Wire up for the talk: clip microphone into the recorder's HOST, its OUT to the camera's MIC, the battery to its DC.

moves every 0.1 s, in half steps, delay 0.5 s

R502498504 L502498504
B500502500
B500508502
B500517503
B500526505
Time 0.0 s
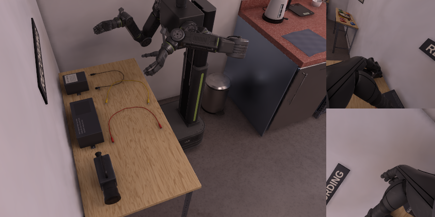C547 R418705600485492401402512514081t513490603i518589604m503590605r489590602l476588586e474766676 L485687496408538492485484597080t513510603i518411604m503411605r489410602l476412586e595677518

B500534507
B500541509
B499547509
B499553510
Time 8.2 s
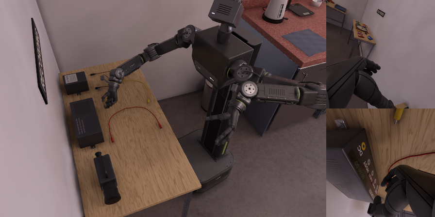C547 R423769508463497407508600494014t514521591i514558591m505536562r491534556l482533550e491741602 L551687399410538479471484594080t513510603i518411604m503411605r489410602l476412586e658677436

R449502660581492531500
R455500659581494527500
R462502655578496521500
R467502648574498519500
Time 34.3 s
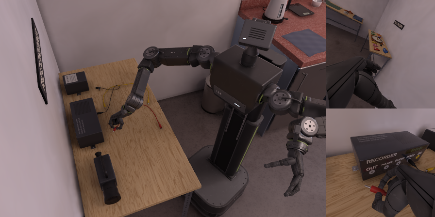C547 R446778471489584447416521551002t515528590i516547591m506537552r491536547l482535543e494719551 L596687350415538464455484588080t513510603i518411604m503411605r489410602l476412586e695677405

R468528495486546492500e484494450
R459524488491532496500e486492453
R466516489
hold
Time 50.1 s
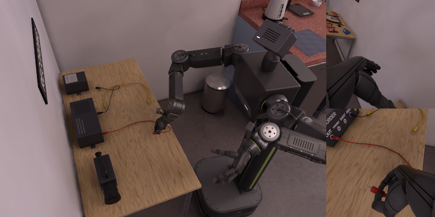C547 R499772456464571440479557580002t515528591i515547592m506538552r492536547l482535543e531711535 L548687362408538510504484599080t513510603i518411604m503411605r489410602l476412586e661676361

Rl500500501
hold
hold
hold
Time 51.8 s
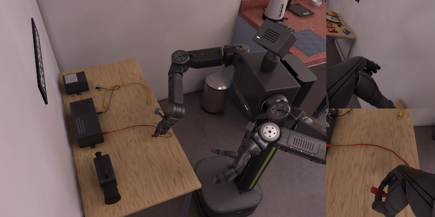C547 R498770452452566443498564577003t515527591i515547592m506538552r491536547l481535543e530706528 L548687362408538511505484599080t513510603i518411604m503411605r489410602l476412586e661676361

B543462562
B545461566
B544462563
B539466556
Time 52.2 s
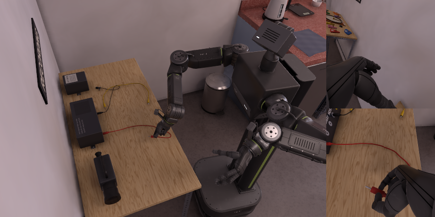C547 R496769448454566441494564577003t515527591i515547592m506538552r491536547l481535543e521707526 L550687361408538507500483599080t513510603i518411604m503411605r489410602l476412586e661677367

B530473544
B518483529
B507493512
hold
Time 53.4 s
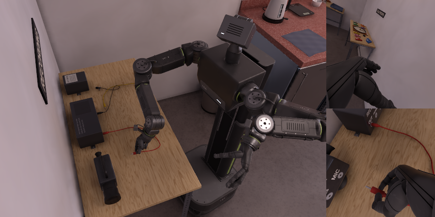C547 R476769425473566430472564572003t515527591i515547592m506538552r491536547l481535543e481707508 L554687357410538480472484595080t513510603i518411604m503411605r489410602l476412586e660676394

hold
R496502500
R479520491e506496485
R459538479e512504475
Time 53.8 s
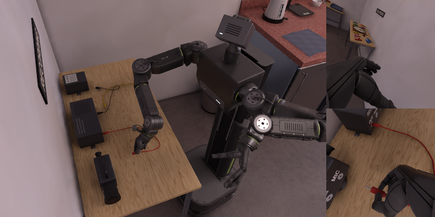C547 R476770426473566430472564572003t515527591i515547592m506538552r491536547l481535543e481707508 L553687358410538480472484595080t513510603i518411604m503411605r489410602l476412586e660676394

R443546472e516510466
R437544473t500506497i501493495
R442534477t501507497i502492495
R450524484t501508496i502491494
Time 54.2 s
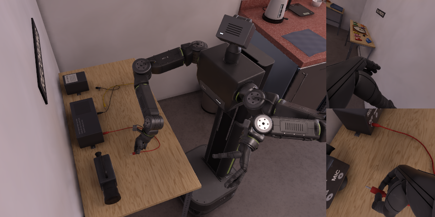C547 R475770425473566430473564572003t515527591i515547592m506538552r491536547l481535543e481707508 L553687358410538480472484595080t513510603i518411604m503411605r489410602l476412586e660676394

R467514490t501509496
hold
Rt500508497i501492495
Rt500505498i501495497
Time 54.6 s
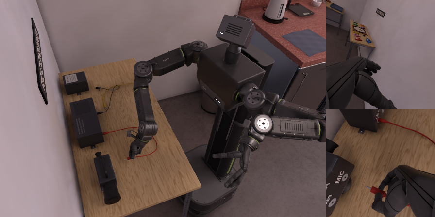C547 R467777421473567430473564572003t515527591i515547592m506538552r491536547l481535543e484709503 L553687358410538480472484595080t513510603i518411604m503411605r489410602l476412586e660677394

Rt500504498m500500501
Rr500500501l501500501
hold
Rr500499501
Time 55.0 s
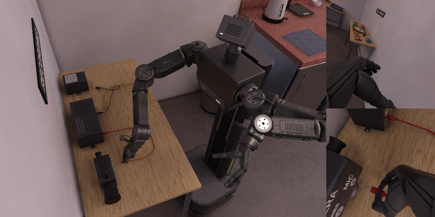C547 R461780419473567430473564572003t515527591i516547592m506538552r491536547l481535543e485710501 L553687358410538480472484595080t513510603i518411604m503411605r489410602l476412586e660677394

R496498500501498497500
R487498498502498492500
R481498494503498489500
R476498493503500489500
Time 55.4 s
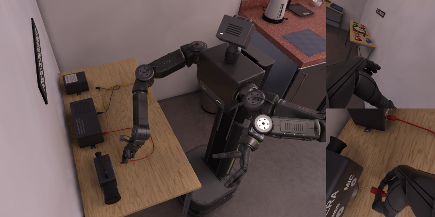C547 R461780419473566430473564572003t515527590i516547592m506538553r491536548l482535543e485710501 L553687358410538480472484595080t513510603i518411604m503411605r489410602l476412586e660677394

R477498495
R479498495
R484498495
R487498498
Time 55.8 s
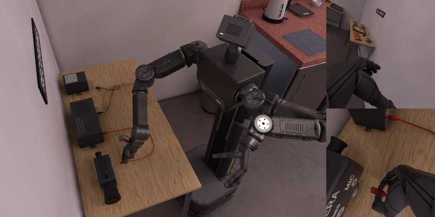C547 R460780418476568431474564572003t515527590i516547592m506538553r491536548l482535544e485711500 L553687358410538480472484595080t513510603i518411604m503411605r489410602l476412586e660677394

R490498499500500500500
R490498499
R490498499
R490498499
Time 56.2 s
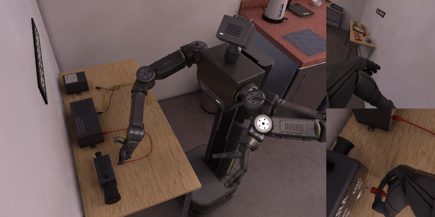C547 R457780417478569431476564573003t515527590i516547592m506538553r491536548l482535544e487711498 L553687358410538480472484595080t513510603i518411604m503411605r489410602l476412586e660677394

R493498499
hold
Rt502505498
Rt503506498i501494496r500501499
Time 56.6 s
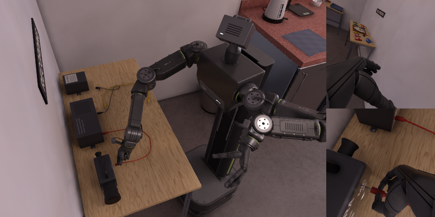C547 R455780416478570431476564573003t515527590i516547592m506538553r491536548l482535544e487712497 L553687358410538480472484595080t513510603i518411604m503411605r489410602l476412586e660677394

Rt503507498i501493496l500500499
Rt503508497i501492495
Rt502509496i501491494
Rt503514493i502486491
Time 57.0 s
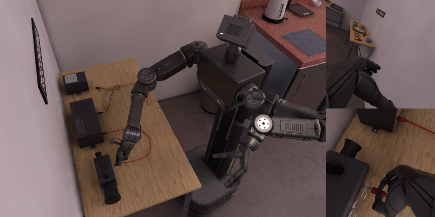C547 R454780416478570431476564573003t514527590i516547592m506538553r491536548l482535544e488712497 L553687358410538480472484595080t513510603i518411604m503411605r489410602l476412586e660677394

Rt504522487i503480484l500500501
R498498501t505525483i503478480
R496498500t505523485i505479483m500500499l501500500
R493498499t504522487i505480485l500500499
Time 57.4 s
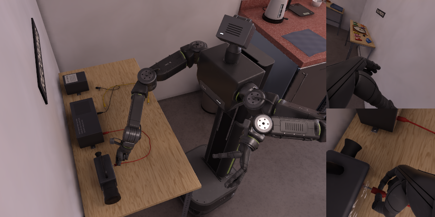C547 R454780416478570431476564573003t515527590i518547592m506538553r491536547l482535543e488712497 L553687358410538480472484595080t513510603i518411604m503411605r489410602l476412586e660677394

R490498499t504524484i505479482
R487496498t504526482i506477480
R486496496i506477479
R486496496
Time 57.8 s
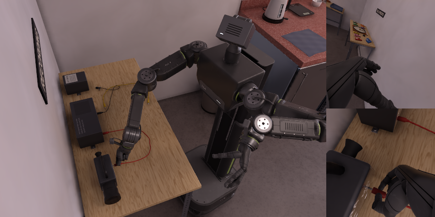C547 R454780415478569431476564573003t515527591i516546592m506538553r491536547l481535543e488712496 L553687358410538480472484595080t513510603i518411604m503411605r489410602l476412586e660677394

R486496496
R484496495
R483496493
R483496493t506523484
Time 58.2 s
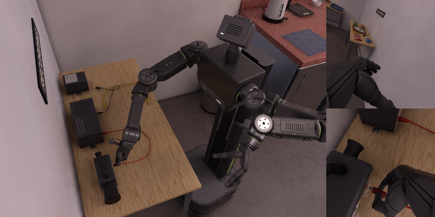C547 R453779415478570431476564573002t514528591i515547593m506538552r491536547l481535542e489712495 L553687358410538480472484595080t513510603i518411604m503411605r489410602l476412586e659677394

Rt506523483
hold
hold
R495498498
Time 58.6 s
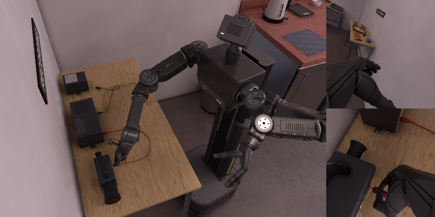C547 R452779414479570432476564573001t513530590i515548593m506538552r491536547l481535542e490713494 L553687358410538480472484595080t513510603i518411604m503411605r489410602l476412586e659677394

R498498501
R502500504
R505500504
R506500503
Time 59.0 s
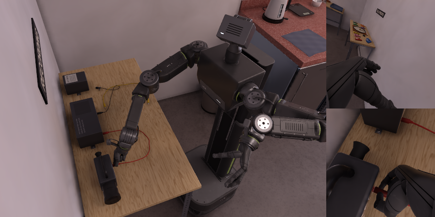C547 R450779414478570432476564573001t513530590i515548593m506538552r491536547l481535542e490713493 L553687358410538480472484595080t513510603i518411604m503411605r489410602l476412586e659677394

hold
hold
hold
R501498502t503519488i505480485
R499498503t501507497i502492496
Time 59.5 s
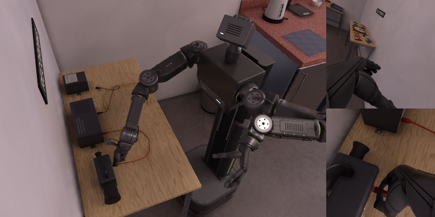C547 R451779414478569431476564573001t513530590i515548593m506538552r491536547l481535542e489712494 L553687358410538480472484595080t513510603i518411604m503411605r489410602l476412586e659677394

Rt500499500i500501500
hold
R500490509t500498500i499502500
R504482516t500497500i499502500
R513466525503496501500t500494500i499506499m500500502r500499501l500500501
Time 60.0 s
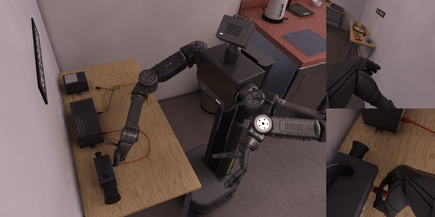C547 R451779414478570431476564573001t514529590i516548593m506538552r491536547l481535542e489712494 L553687358410538480472484595080t513510603i518411604m503411605r489410602l476412586e660677394

R526452531504490503500t500492500i499509499m500499505r500500503l501498502
R533442544509480504500t500495500i499506499r500499504l500499503
R533440560513466507500i500503499m500500505l501499505
R510452586517452511500m500500505r500497504
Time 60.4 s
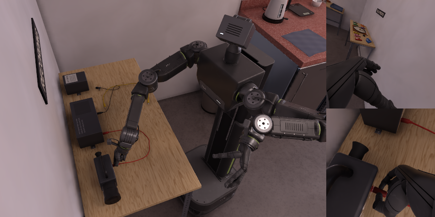C547 R451778415478570431476564573005t514527590i515551593m506538552r491536547l481535542e488712495 L553687357410538480472484595080t513510603i518411604m503411605r489410602l476412586e660677394

R485468611522442515500r500498503
R465482628522436520500m499499503r500499503l501499502
R454490637521432522500l500500501
R451492641521432525500m500500501l500500501
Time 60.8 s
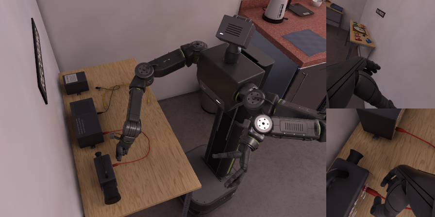C547 R455770420483572432468561573014t514521590i514558592m506537558r491535551l481533546e483705503 L553687358410538480472484595080t513510603i518411604m503411605r489410602l476412586e660677394

R449494640519432526500r500500501l500500501e491474637
R451494639515432528500e502476640
R450494637512432530500e512482644
R450496637507432530500e523490642
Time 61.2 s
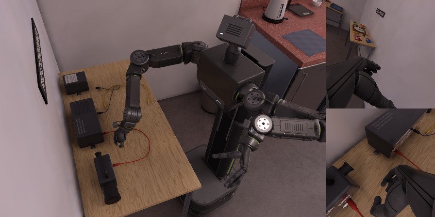C547 R452766439497578438439548563014t514521590i514558591m505536562r492533554l482533549e476699522 L553687358410538480472484595080t513510603i518411604m503411605r489410602l476412586e660677394

R450494637506432531500e535496643
R452496633503434530500e542498632
R454494628500436530500
R459496616497442527500
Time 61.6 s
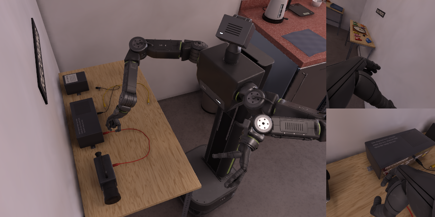C547 R444766461507584446413532538014t514521590i514558591m505537562r492533555l482533550e476695545 L553687358410538480472484595080t513510603i518411604m503411605r489410602l476412586e660676394

R464496604495448523500e544514585
R469496590495454521500e538520566
R472496574493462517500e530520550
R480496552496474514500
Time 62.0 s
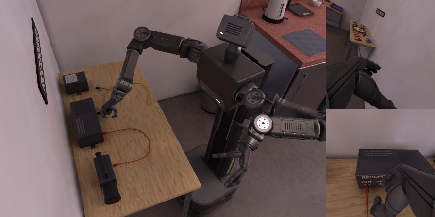C547 R435765485512587452401514499014t514521590i514558591m505537562r492533555l482533550e482694567 L553687358410538480472484595080t513510603i518411604m503411605r489410602l476412586e660676394

hold
hold
R501498502
hold
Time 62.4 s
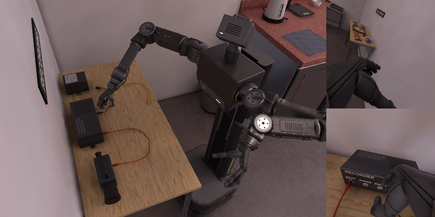C547 R431765498515587452403504477014t514521590i514558591m505537562r492533555l482533550e488696579 L553687358410538480472484595080t513510603i518411604m503411605r489410602l476412586e660676394

hold
hold
hold
hold
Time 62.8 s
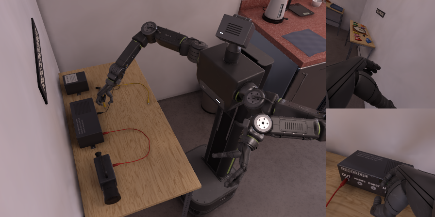C547 R429765501515587452404500471014t514521590i514558591m505537562r492533555l482533550e490697581 L553687358410538480472484595080t513510603i518411604m503411605r489410602l476412586e659676394

hold
R504500498
hold
hold
R503498501
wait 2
B498497500
